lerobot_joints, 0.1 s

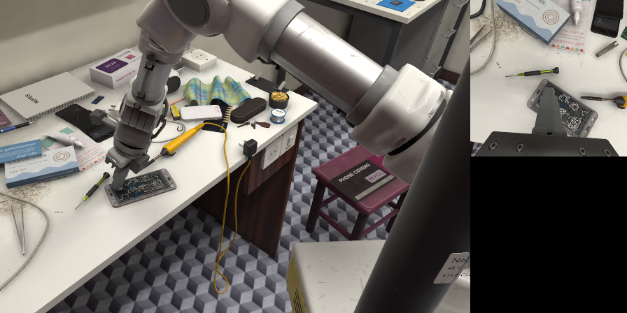R joints -57 62 -15 90 67 14 117, 439 451 782, 23 29 -93, 79 -62 0, 0. Torso joints 329. Camera -256 306 1427, 77 -12 -63, -10 -99 7
{"j1.pos": -57.2, "j2.pos": 62.4, "j3.pos": -15.4, "j4.pos": 90.2, "j5.pos": 67.2, "j6.pos": 14.3, "j7.pos": 116.8, "grip.pos": 0, "t1.pos": 328.5}

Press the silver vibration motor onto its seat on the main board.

{"j1.pos": -57.0, "j2.pos": 64.3, "j3.pos": -15.1, "j4.pos": 88.8, "j5.pos": 67.3, "j6.pos": 14.1, "j7.pos": 116.8, "grip.pos": 0, "t1.pos": 327.5}
